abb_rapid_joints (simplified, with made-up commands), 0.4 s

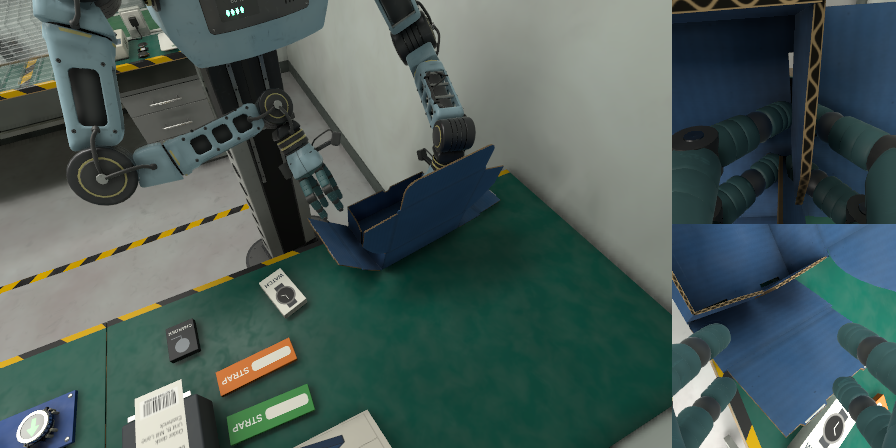R joints 27 30 -90 125 -12 -86 116, 325 -14 137, 63 14 -76, 73 -46 52, 60, tips 19 -38 131, 19 38 131, -19 39 131, -19 -39 131. L joints 7 33 -31 93 32 -82 -70, 397 248 17, 1 0 -100, 14 99 0, 0, tips 18 13 130, 19 -1 128, -19 -7 130, -19 7 130. Torso joints 844. Base. Camera 724 -239 659, -53 31 -79, 56 83 -5
T_ROB_R: MoveAbsJ [26.9,30.4,-89.7,125.0,-12.3,-86.5,116.1], v10, fine, tool0;
T_ROB_R: g_MoveTo 60.5;
T_ROB_R: Set_thumb [18.8,-38.2,130.9];
T_ROB_R: Set_index [18.6,38.5,131.0];
T_ROB_R: Set_middle [-18.6,39.1,130.8];
T_ROB_R: Set_ring [-18.6,-38.9,131.2];
T_ROB_L: MoveAbsJ [7.4,33.3,-31.4,93.0,32.1,-82.0,-70.1], v10, fine, tool0;
T_ROB_L: g_MoveTo 0.0;
T_ROB_L: Set_thumb [18.4,12.6,130.0];
T_ROB_L: Set_index [18.6,-1.1,128.4];
T_ROB_L: Set_middle [-18.6,-6.5,130.0];
T_ROB_L: Set_ring [-18.6,7.4,130.1];
Set_torso [843.7];
Set_base [0.0,0.0,0.0];

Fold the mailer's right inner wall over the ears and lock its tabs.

T_ROB_R: MoveAbsJ [41.9,52.4,-89.4,134.1,19.8,-65.0,84.1], v300, fine, tool0;
T_ROB_R: Set_thumb [18.8,-38.1,130.9];
T_ROB_R: Set_index [18.6,38.6,130.9];
T_ROB_R: Set_middle [-18.6,38.9,130.7];
T_ROB_R: Set_ring [-18.6,-39.1,131.2];
T_ROB_L: MoveAbsJ [7.5,32.8,-31.7,91.5,32.4,-81.3,-70.8], v20, fine, tool0;
T_ROB_L: Set_thumb [18.7,2.2,126.1];
T_ROB_L: Set_index [18.6,10.6,122.2];
T_ROB_L: Set_middle [-18.6,9.3,122.1];
T_ROB_L: Set_ring [-18.6,-10.3,121.6];
Set_torso [842.4];
Set_base [-0.1,0.0,0.0];
